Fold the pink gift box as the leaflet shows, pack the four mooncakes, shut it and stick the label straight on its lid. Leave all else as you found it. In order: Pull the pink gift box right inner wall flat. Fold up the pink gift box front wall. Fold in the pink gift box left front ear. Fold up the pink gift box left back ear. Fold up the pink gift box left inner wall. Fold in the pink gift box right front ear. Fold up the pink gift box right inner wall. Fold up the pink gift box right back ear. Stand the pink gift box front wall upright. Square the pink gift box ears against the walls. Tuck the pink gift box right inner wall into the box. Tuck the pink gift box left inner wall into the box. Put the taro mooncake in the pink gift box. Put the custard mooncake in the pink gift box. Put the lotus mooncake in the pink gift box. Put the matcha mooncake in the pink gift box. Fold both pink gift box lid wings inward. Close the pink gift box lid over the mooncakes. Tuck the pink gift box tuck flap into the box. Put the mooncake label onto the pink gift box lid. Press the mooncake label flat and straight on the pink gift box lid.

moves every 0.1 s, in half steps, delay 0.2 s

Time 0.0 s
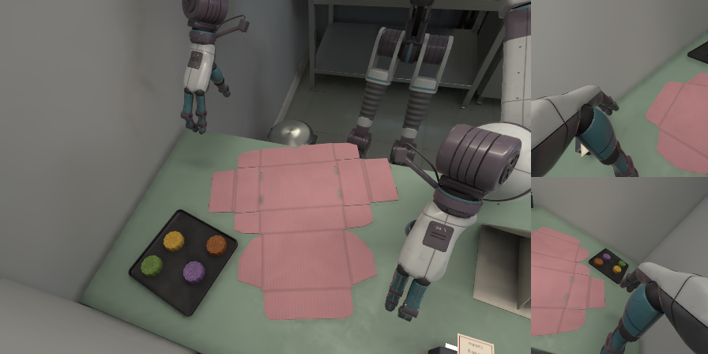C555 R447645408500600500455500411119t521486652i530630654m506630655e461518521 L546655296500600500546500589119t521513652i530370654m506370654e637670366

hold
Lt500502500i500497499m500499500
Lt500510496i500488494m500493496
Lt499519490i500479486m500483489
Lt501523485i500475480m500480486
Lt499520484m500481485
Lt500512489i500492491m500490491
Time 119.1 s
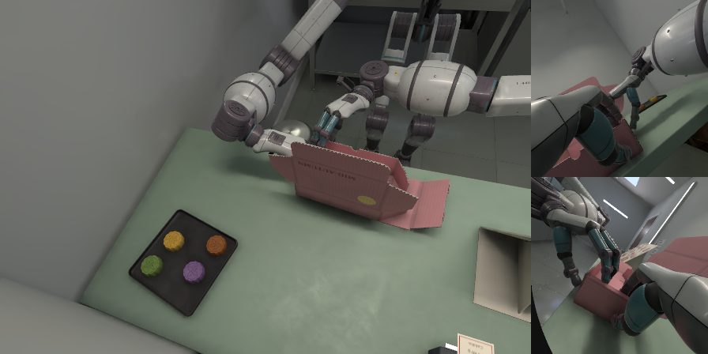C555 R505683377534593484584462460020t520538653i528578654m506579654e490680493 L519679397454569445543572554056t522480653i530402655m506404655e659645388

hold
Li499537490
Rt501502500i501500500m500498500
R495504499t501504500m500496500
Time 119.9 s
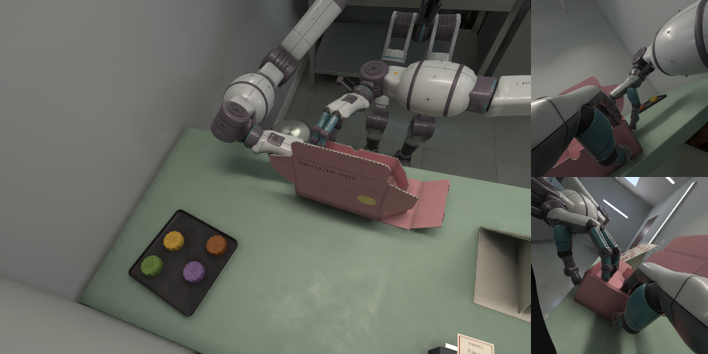C555 R505683377534593484584462460016t521541653i530578655m506578655e490680492 L519679397454569445543572554056t522480653i529402655m506404655e659645388

Rt501502499i499497499m500497499
Rt501506498i499494499m500495499
Rt501509497i500492498m500495498
Ri500495498
Rt501509497i500496499m500498499
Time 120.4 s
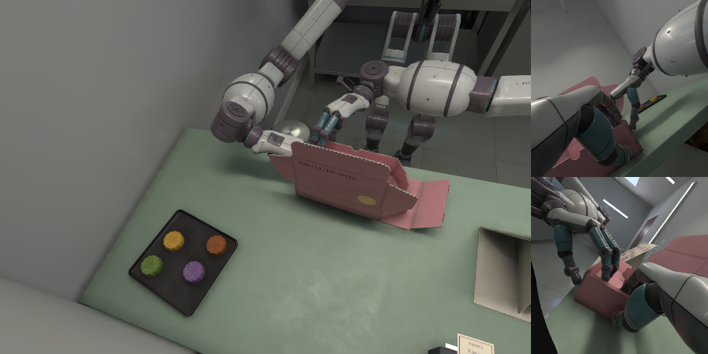C555 R505683377534593484584463460014t521543653i530576654m506577654e490680493 L519679397454569445543572554056t522480653i529402655m506404655e659645388

Rm500498500
Li501537490
hold
hold
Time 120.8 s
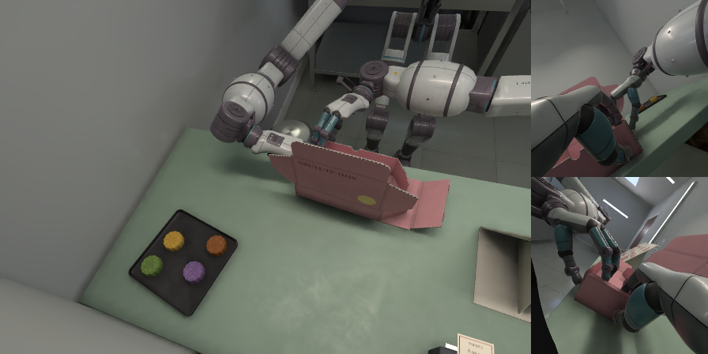C555 R504683377534593484584463460008t521545652i530573654m506574653e490680493 L519679397454569445543572554056t522480653i529403655m506404655e659645388

L497538499
Rt500508498 L496540500
R500504496 L496544498
R500506496 L496546498
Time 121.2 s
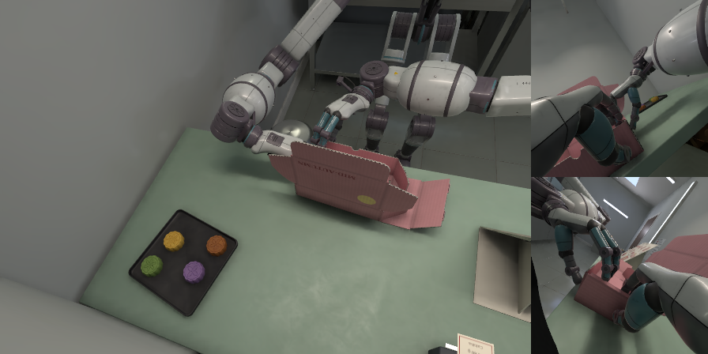C555 R504683377534593484584463460008t521545652i530572654m506573653e490680493 L519679397454569445543572554056t522480653i531403655m506404655e659645388

R500510496t501509498
R499512494
R499512494m500498499
R500514496i500497499 Li498537490
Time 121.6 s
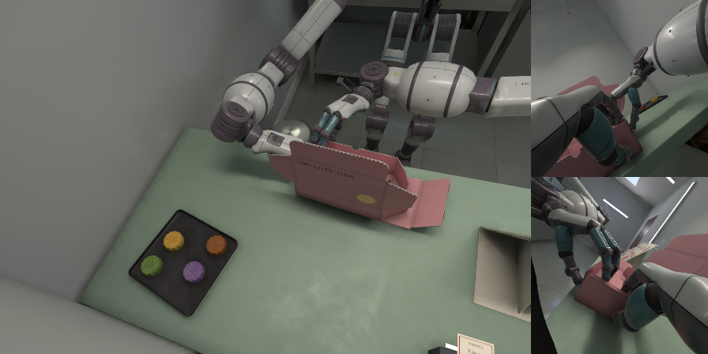C555 R504684377534593484584463460007t521545652i530572654m506573653e490680493 L519679397453568444542573554056t522480653i531402655m506404655e659646388

hold
hold
Rt501506498
hold
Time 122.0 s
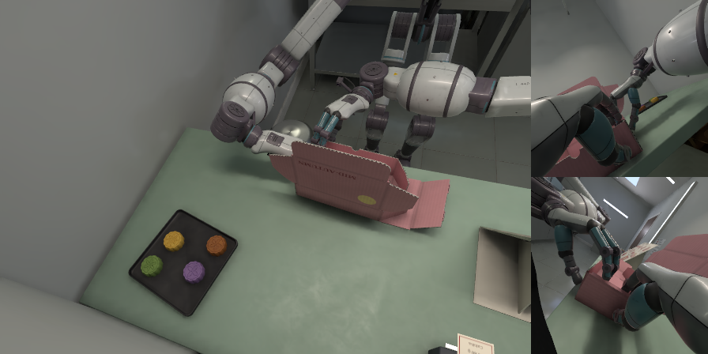C555 R504684377534593484584463460007t521547652i530573654m505574654e490680493 L519679397453568444542573554056t522480653i528402654m506404655e659646388

hold
R499508494
R499504494t500505499i500497499 Li501538490
Rt500502500i500499500m500499500
R500504496t500500499i500501500m500501500
Rt500500499 Li501538490
R499506494t500500499i500501500m500501500
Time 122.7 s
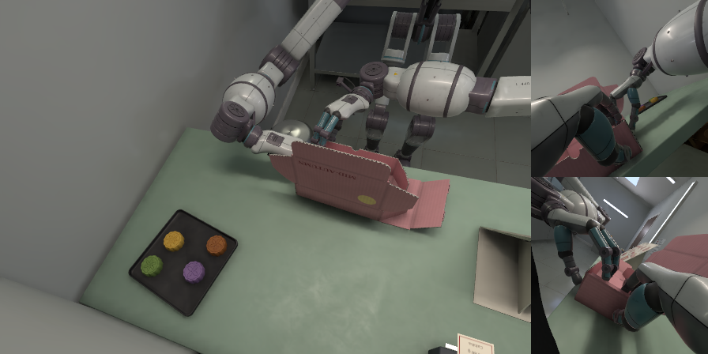C555 R504684377534593484584463460008t521546653i530573654m505574654e490680493 L519679397453568444543573554056t522480653i529402654m506404655e659646388

Rt501500500i500502500m500502500
Rt500498500i500504500m500504500
Rt500493500i500506500m500505500
Rt500491501
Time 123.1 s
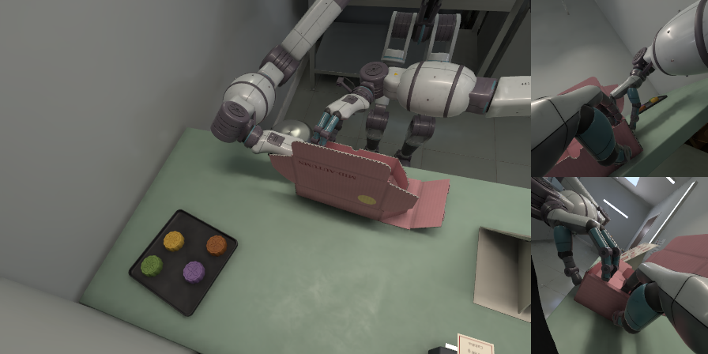C555 R505683377534593484584463460011t521543652i530574654m505575654e490680492 L519679397453568444542573554056t522480653i529402655m506404655e659646388

Rm500502501
Rt500497501i500501501m500501501
hold
hold
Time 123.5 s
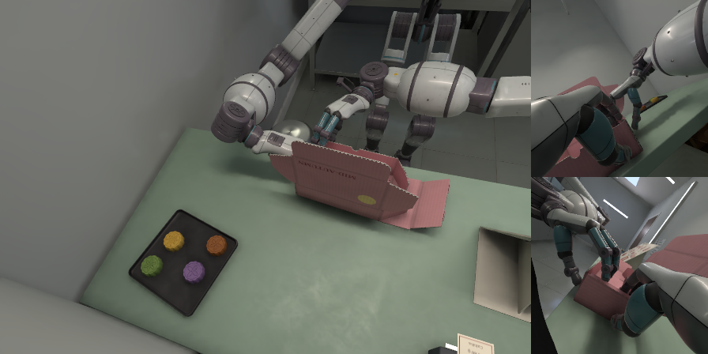C555 R505683377534593484584463460024t521536653i530580654m505580654e490680492 L519679397453568444542573554056t522480653i530402655m506404655e659646388

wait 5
R495506496
Li501537490
hold
hold
hold
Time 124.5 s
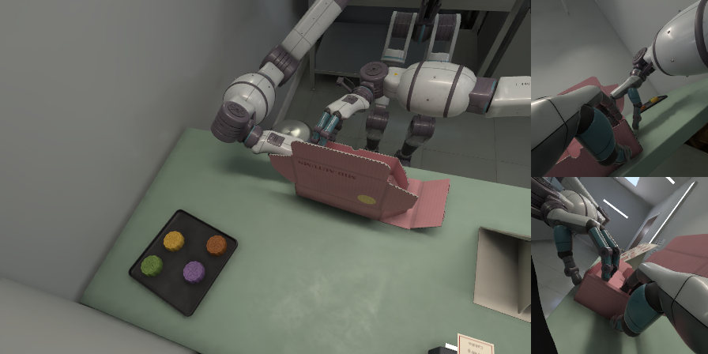C555 R505684377534593484584463460026t521534653i530581655m505581655e490680493 L519679397453568444542573554056t522480653i531402655m506404655e659646388

hold
L496532498
L496522498
L496512498i497537490
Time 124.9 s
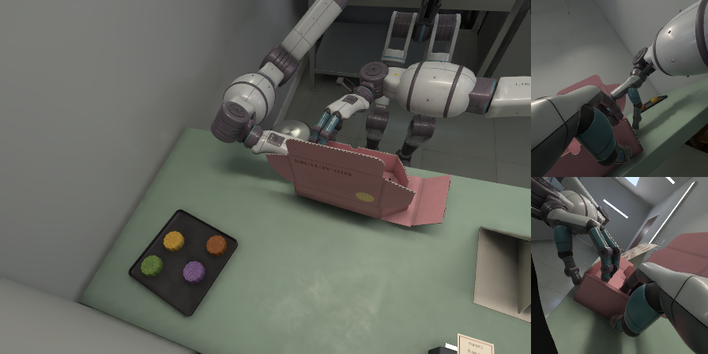C555 R505684377534593484584463460026t521534653i530581655m505581655e490680493 L519679397453568444542573554056t522480653i533402655m506404655e659646388

L498506501i497535490e497480495
L499500505e497478495
L502494508i498527491e497480495
R499504498 L502488508i498520493e500484496
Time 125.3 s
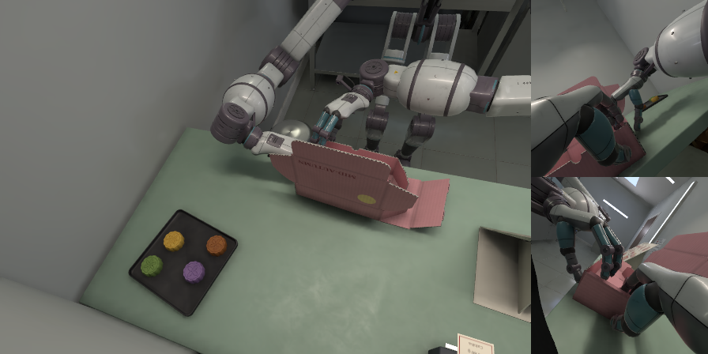C555 R504684377534593484584462460026t521534653i530581655m505581655e490680492 L519678396454570445543571555052t522480653i532410654m506404655e659644388

L502488503i498511497e500486496
L501490502t500497500i499504499
Li499492503
Li500477506
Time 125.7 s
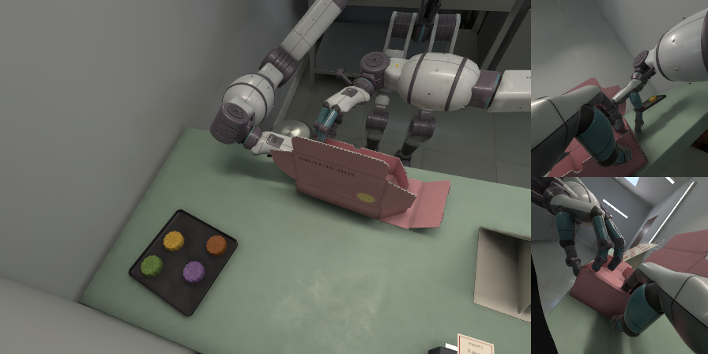C555 R504684377534593484584462460026t521534653i530581655m505581655e490680492 L519674398456572447546569556043t522482653i530432648m506404655e658641387

Rt501501500m501500500 Li500476505
Li501483503
hold
Ri500500499 L502500499
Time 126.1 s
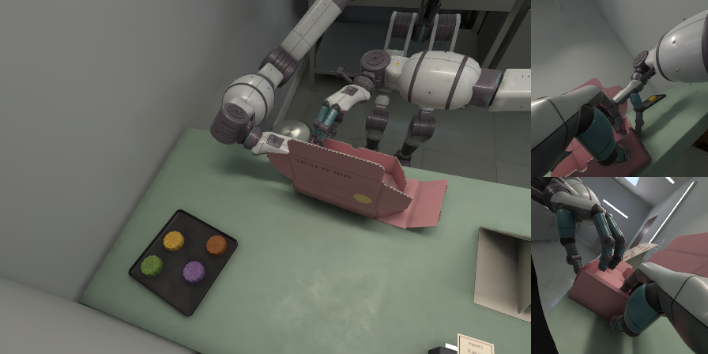C555 R504684377534593484584462460027t521534654i530581655m506581655e490680492 L519673398457573447547568556051t522480653i529412654m506404655e658641387

Li500499500
Rt501502499m500500499
Ri500499500
L500502500
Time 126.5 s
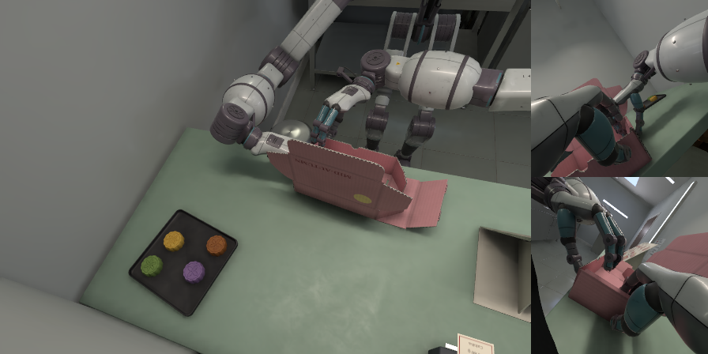C555 R504684377534593484584462460027t521534654i530582654m506581655e490680492 L520673398457573447547568556055t522480653i530405655m506404655e658640387

Ri500501500 Lt499500500
Rt500504500i500499500 L508492505
Rt500507499i500496499m500498500 L520476514
Rt500509498i500494498m500497499 L531462521e516480492
Rt500506498i500496499 L535458523e516476492
Rt500503499m500498500 L540460501511498498500t501496500i500503500m500504500e536474490
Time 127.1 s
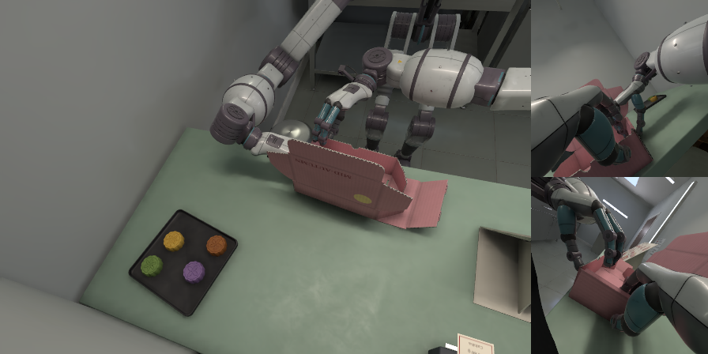C555 R504684377534593484584462460026t522536653i530582654m506582654e490680492 L521672398457573447547568556055t521480653i530404655m506404655e660640386

Rt500501500i500498500 L553464459529496494500t501494500i500505500m500505500e572470487
L566466428542494491500i500505500m500505500e597464486
Rt500501500i500499500m499500500 L574468416548492490500t500495500i500505500m500504500e602460491
Rt500501500 L573470419549494492500t500494499i500504499e605464496
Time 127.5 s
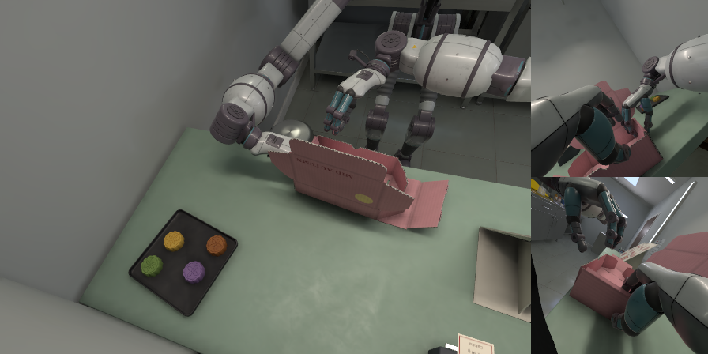C555 R504684377534593484583462460021t521538652i530580654m506580654e490680492 L530663399459578453547562563049t521477653i530407655m506408655e668634384

Rt500501500i500501500 L570472418545494494500t499500500i500501500e599466502
L570486418541496499500t500499500i500501500m500501500e600480508
Rt500501500m501500500 L571494416534498503500t500501500i500500501e599492513
L573502415530498508500e597500519
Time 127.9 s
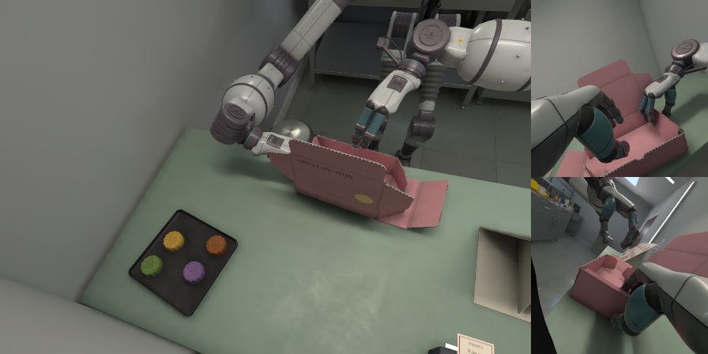C555 R504684377534593484584462460023t521537653i530581654m505580654e490680492 L545658383466592480547535581039t522471653i530412654m506412654e689627383

Rt501500500 L574504414528498509500e592502522
L573512415527500510500m500499500e584504524
L569522417527500510500e573508524
Rt500501500 L563538425526500508500
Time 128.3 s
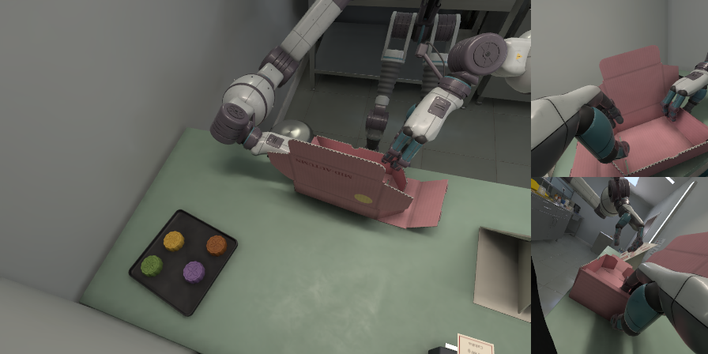C555 R504684377534593484584462460025t521536653i530581654m506581654e490680492 L560657366462593501545517588039t521472653i530412655m506412654e709626386

L551558437524504509500
L533556457519506508500
L515530479
hold
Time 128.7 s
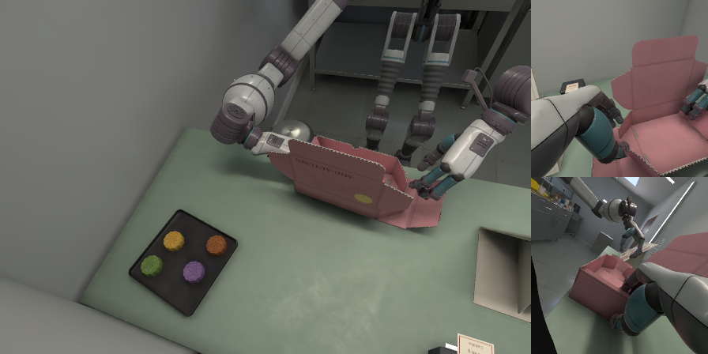C555 R504684377534593484584462460025t522536653i530581654m506581654e490680492 L572665352457588519546503589040t521472653i530412655m506411655e721629391

hold
hold
hold
L498528504495496503500
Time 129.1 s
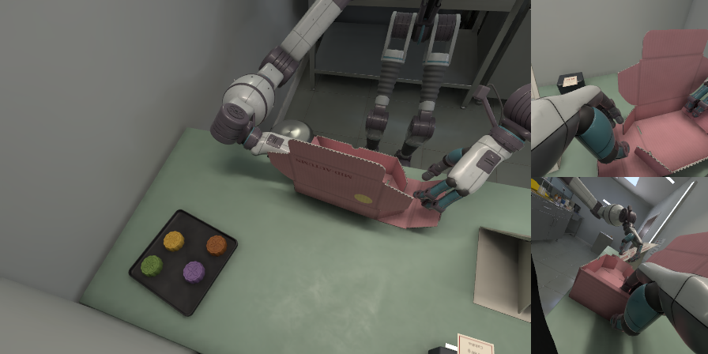C555 R504684377534593484584462460025t522536653i530581654m506581654e490680492 L574668349456587523547500588040t521472653i530412655m506411655e723631392

L492554510491492505500
L481560516491492505500e497538507
L469540518493496504500e484530500
L454522525495498503500e467520492
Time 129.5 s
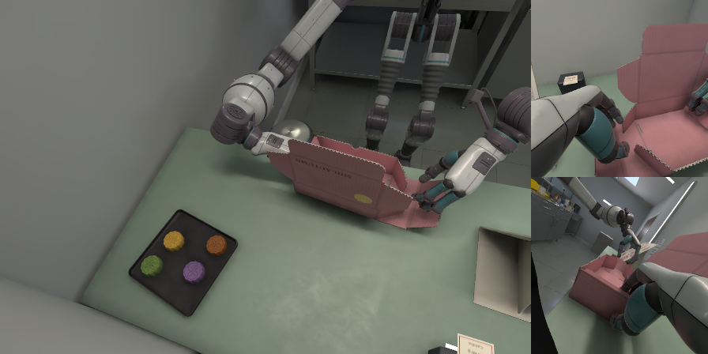C555 R504684377534593484584462460025t522536653i530581654m506581654e490680492 L574672349455587520545503589040t521472653i530412655m506411655e723635393

Rt500501500 L443510529
L439502530
L440502529t500502500i500498499m500499500
L449504524t500506500i500495499m500494500
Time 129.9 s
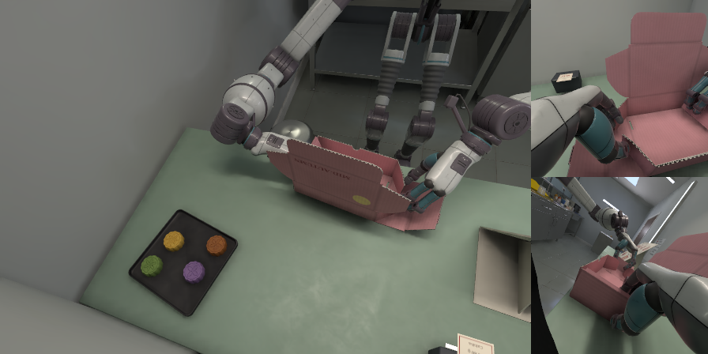C555 R504684377534593484584463460025t522535653i530582654m506581654e490680492 L565679354452586515542508590040t521472653i530412655m506412654e718640392

L459502517t501511501i500490500m500489501e462502490
L464502517t503516500i500486500m500483501
L461502516t504521500i500482500m500476501
L463504515t505526499i499480499m500471501
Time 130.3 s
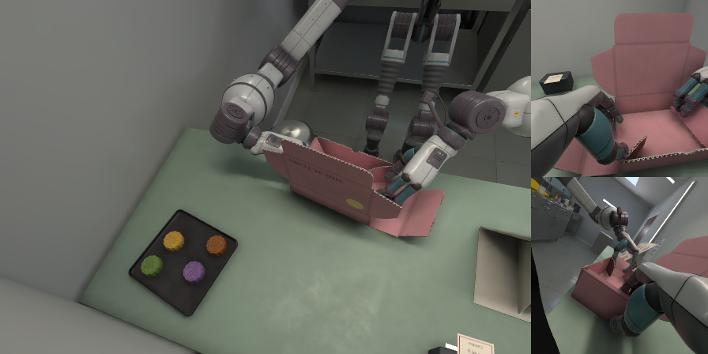C555 R504684377534593484584463460030t520531654i530582654m506581654e490680492 L555679359452586515542508590042t518474653i530409654m506413653e709642390

Ri500500501 L466502513t506528499i499484499m500467502
L477502509t506529498i499490499m500464502
Lt505518498i498497500m501477499
Lt501501500i497507501m502495501
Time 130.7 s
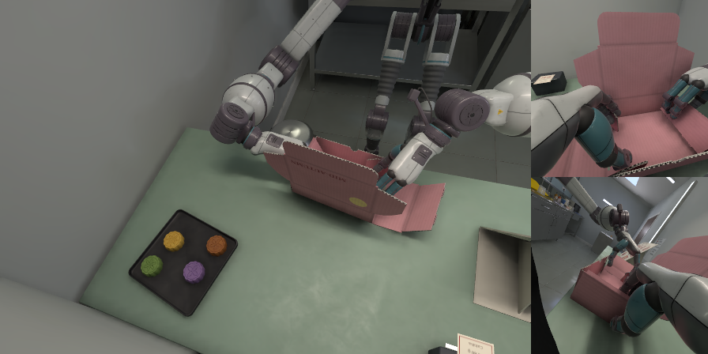C555 R504684377534593484584463460030t520532654i530583655m506581655e490680492 L548679363452586516543507590079t521491653i531387654m505396654e702643388

L502498499500498500500t501485501i497518502m502504501
L507480496t502473499i497525501m502508500
L511460498t501472498i497524500m502507499e511474496
L515446498t501484498m501501500
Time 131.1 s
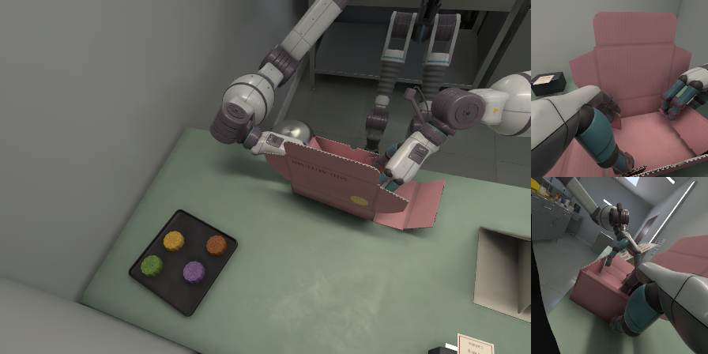C555 R504684377534593484584463460030t521532654i530583655m506582655e490680492 L547679363452586516542507590080t522491654i532385654m504396654e701643388

L517446497498502497500t500498499i498508499m501495501
L515460494493502481500t499507501i499503500
L514478492488502465500t499514501i499498500m501492502
L511488491486502457500t499516501i499495500e448430480
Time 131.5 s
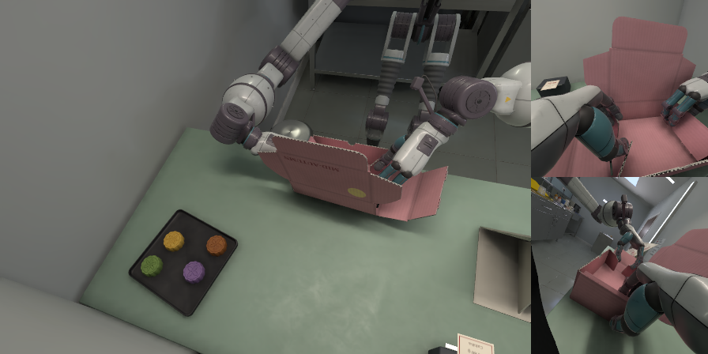C555 R504684377534593484584462460029t521533654i530583655m506582655e490680492 L550670362453587515542507590041t523466652i531403655m504407652e703637387

L509494492486502453500i500495500e442428481
L511492491485502451500i500497500e437430484
L512494493485504455500e437440489
L507496496490502471500t500501500
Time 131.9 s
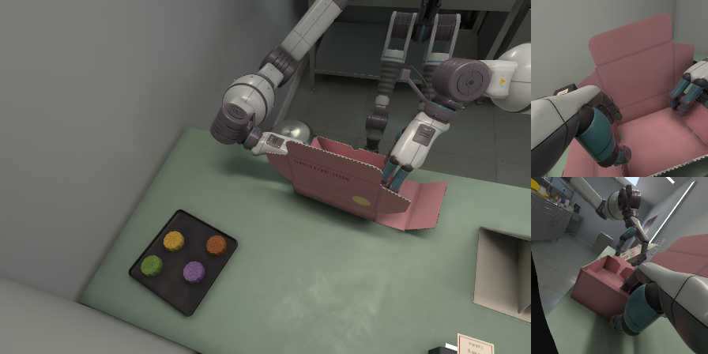C555 R504684377534593484584462460028t522535654i530583655m506582655e490680492 L554667360479597507545503589063t521483653i530400655m505399654e694624383

hold
L502500499500500496500
hold
hold
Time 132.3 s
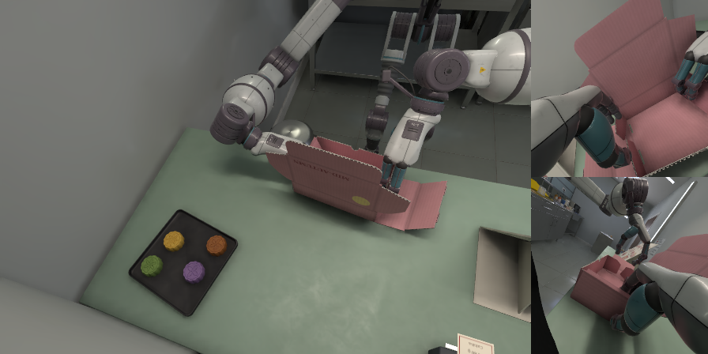C555 R504684377534593484584462460028t522535654i530583655m506582655e490680492 L556666359499600500546500589065t521485653i530399655m505399654e686617382

L499508494500502500500t500502500i500499500m500499500
L498512489500504500500t500503500i500498500m500498500
L499516487500506500500i500498500
L499514487500506500500
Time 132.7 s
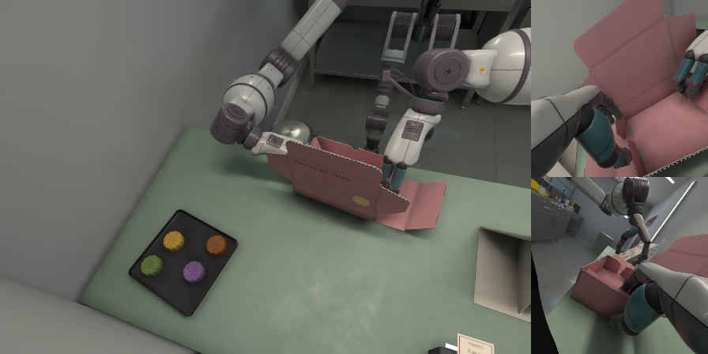C555 R504684377534593484584462460028t522535654i530583655m506582655e490680492 L556666359500600500546500589066t521485653i530399655m505399654e686616382

L500516493
L501518497
L500518500
L500518500
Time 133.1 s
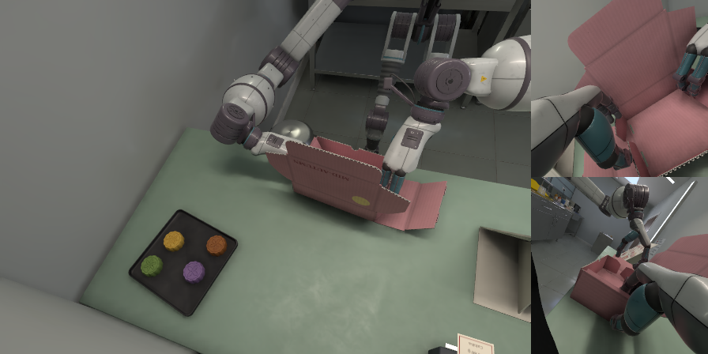C555 R504684377534593484584462460028t522535654i530583655m506582655e490680492 L556669356501600500550500587070t521487653i530397655m505397654e686618382

L500518500m501499501
L500524500m501498501
L500530500
Ri500499499 L500534500m500496502
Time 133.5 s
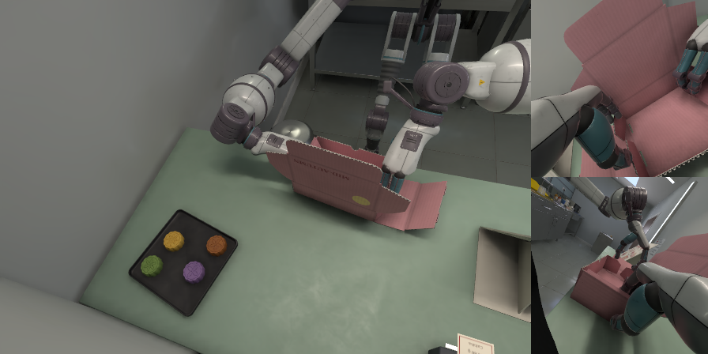C555 R504684377534593484584462460028t521534654i530583655m506582655e490680492 L556671356500600500550500587069t521487653i530397655m505398653e686620382

Lt500504501
Lt500507501m500492503
Lt500509501m500490503
Lt500511501m500489503
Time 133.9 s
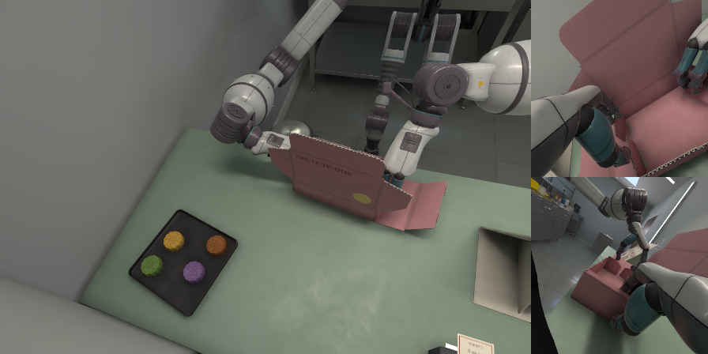C555 R504684377534593484584462460027t521534654i530582655m506581655e490680492 L556672356500600500549500587061t522481653i530397655m506402653e686620382

Lt500513501m500488503
Lt499514501m500487503
Lt499515500m500487503
Lt499515500m500486503
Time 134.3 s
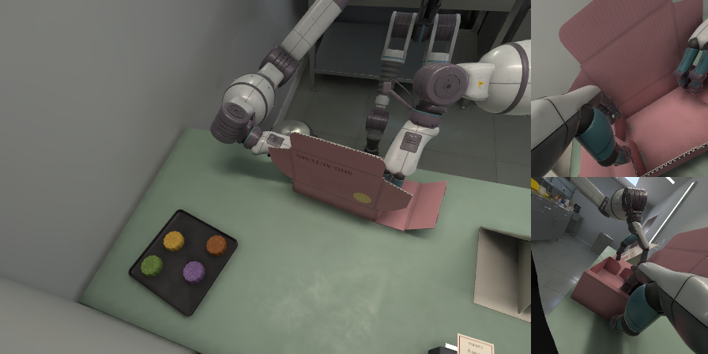C555 R504684377534593484584462460027t521534654i530582655m506581655e490680492 L556672356500600500549500587062t522481653i530397655m506401653e686620382

Lt499515499m500487502
Lm500487502
hold
Lt500508500m500489502
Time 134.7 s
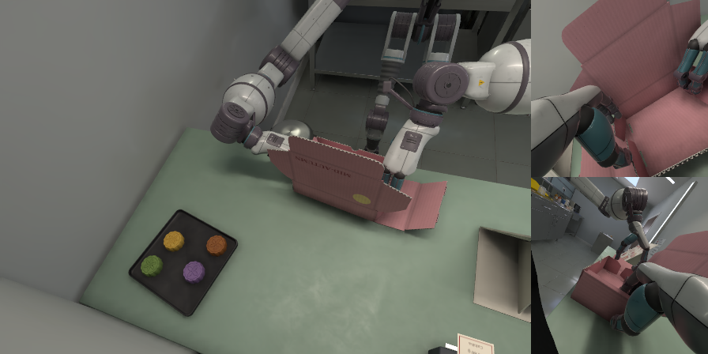C555 R504684377534593484584462460027t521534654i530582655m506581655e490680492 L556672356500600500549500587071t521488654i530397655m506398654e686620382

Lt501497501i500502500m500499501
Lt501491500i500504500m500502500
Lt501484499i500509499m501505499
L499530498t502476497i499515498m501509499
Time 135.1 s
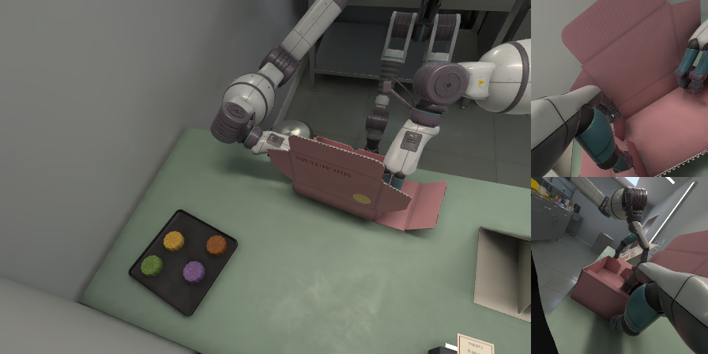C555 R504684377534593484584462460027t521534654i530582655m506581655e490680492 L556672356500600500549500587075t521492653i530397655m505396654e686620382

L501526497t502471495i499519497m500512499
Lt503471495i500515497m500512499
Lt502481497i500510499m500509500
Lt498519504i501487503m500495503
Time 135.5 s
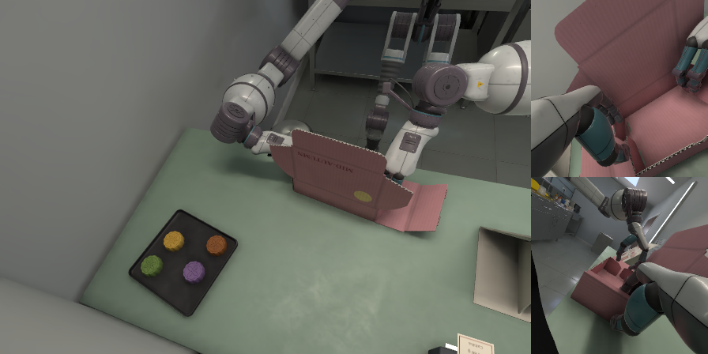C555 R504684377534593484584462460027t521534654i530582655m506581655e490680492 L556673357501600501550499587040t522470651i529414653m506407652e686621382

Lm500491504
Lt498521504i500488502m500488505
Lt500512501m500488504
Lt500503500m500487504
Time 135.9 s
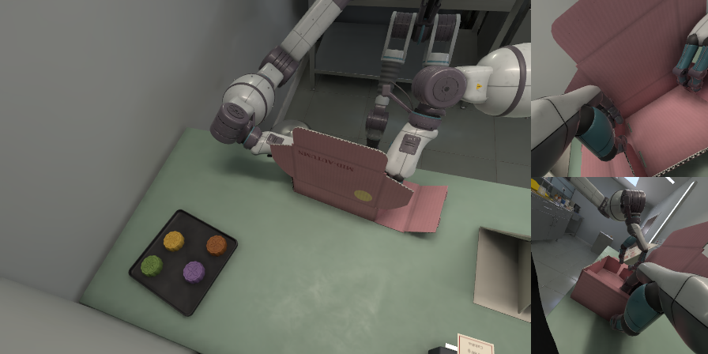C555 R504684377534593484584462460027t522534654i530582655m506581655e490680492 L556674356500600499550501587036t522468652i530410654m506413652e686621382

L498502497500500500500m499486504
Lm499487504
R499502498 L499506498m500491503
hold
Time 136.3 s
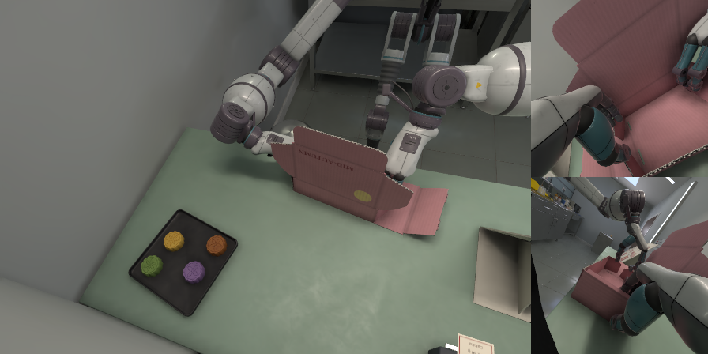C555 R504684377534593484584462460027t522535654i530582655m506581655e490680492 L556673356500600498549502587052t521478653i530407655m506406654e686621382

Lm500495502
Lm500497501
R500502500 L498520497506500499500m500498501
R503500501 L497528495509502499500m501498500
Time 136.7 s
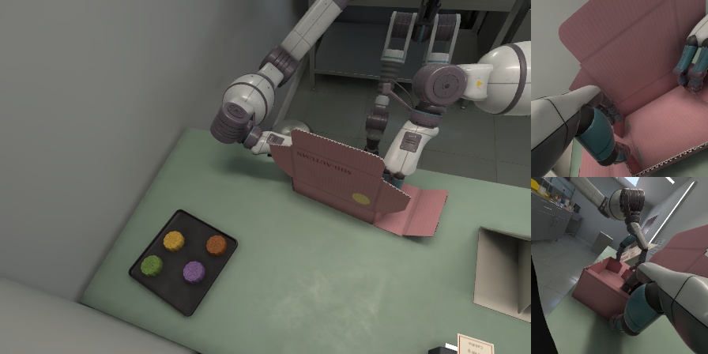C555 R504684377534593484584462460027t522535654i530583655m506581655e490680492 L556673356500600497549502587054t521478653i530407655m505402656e687621382

L495528496m501497501
Lm501496502
R498504497500500500500 L499526498506500499500
Lm500494503
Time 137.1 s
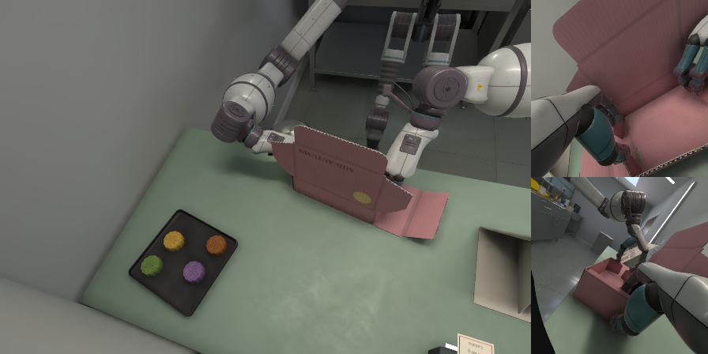C555 R505683377534593484584462460027t521535654i530583655m506581655e490680493 L556674355500600499550501587051t521478653i530407655m506407654e686622382

Lm500493503
hold
R501502497 Lm500492503
Lm500491503
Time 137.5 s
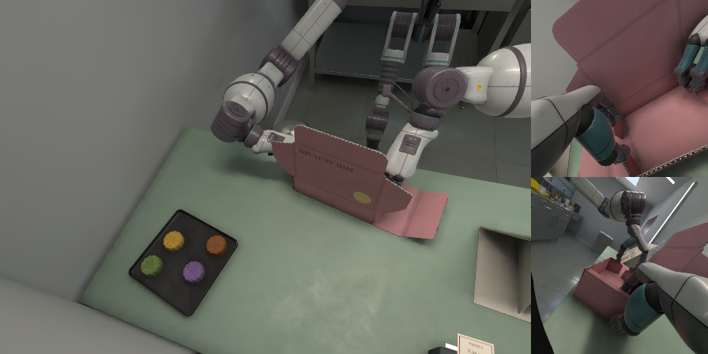C555 R505683377534593484584463460027t521535654i530583655m506581655e490680493 L556674355499600498550502587050t521478653i530407655m506408654e686622382

R501502497 Lm500490503
Lm500490504
Lm500489504
hold
L498518497m500489504
L497510495m500488504
L497500495
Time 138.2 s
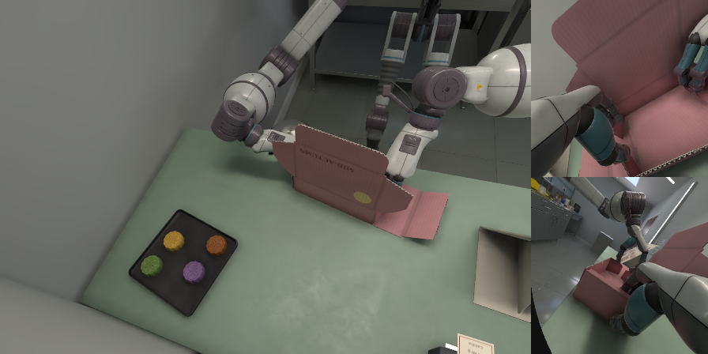C555 R505683378534593484584463460027t521535654i530583655m506581655e490680493 L556674356499600499549502587050t521478653i530407655m506408654e686622382

L497490495
L498486497t500503500i500496500m501494500
L499488503t500506500i500493500m500498498
L502492508t500509500i500490500m500499497
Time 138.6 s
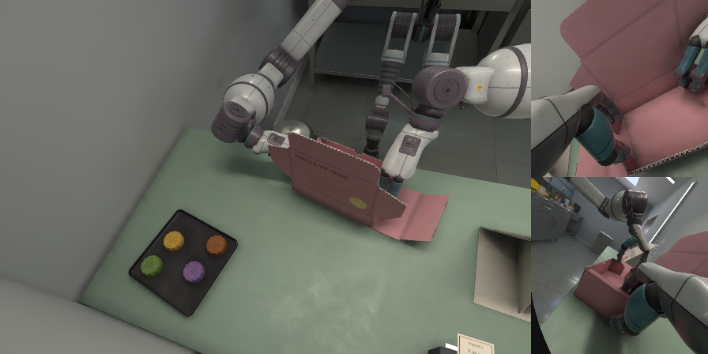C555 R505684377534593484584463460027t522535654i530583655m506581654e490680493 L555673355500600500550500587056t521478653i530407655m506397658e686622382

L502496508500498500500t500510500i500490500m500497498
L503496505t500511500i500490500m500493499e504490500
L502498508500498500500t500511500i500490500m500491500
L502498508500498500500t500511500i500489500m500490500
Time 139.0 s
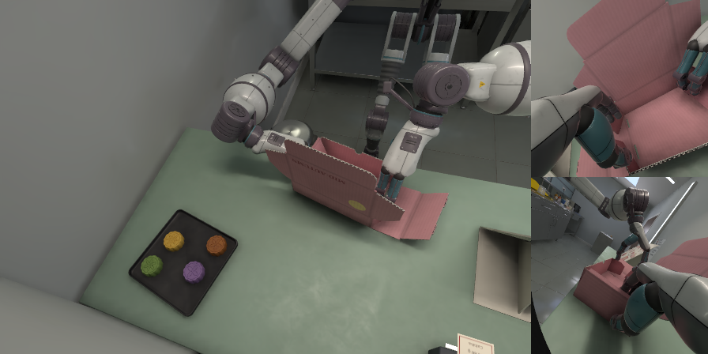C555 R505683377534593484584463460027t522534654i530583655m506581654e490680493 L556671356500600501549499587071t521487653i530396655m506395655e686621382

L502498508t500511500i500489500m500490500
L504496507502498499500t500511500i500489500m500489500
L504496507t501511499i500491499m500489499
L502496508500498500500t501510498i500492498m500490499
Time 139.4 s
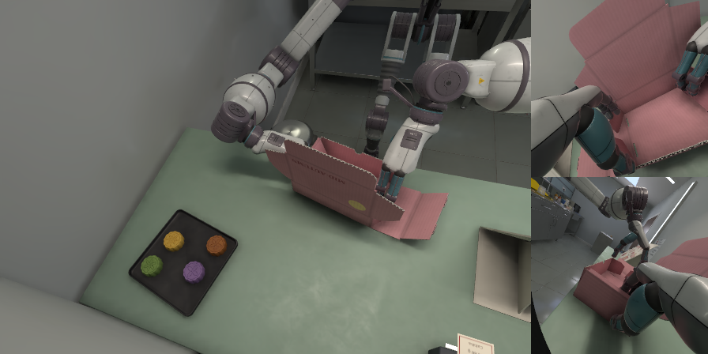C555 R505684377534593484584463460027t522535654i530583655m506581654e490680493 L556671357500600501548499588095t521500653i530384655m506384655e686620382

L502496508
L501498506500498500500t500503499
hold
hold
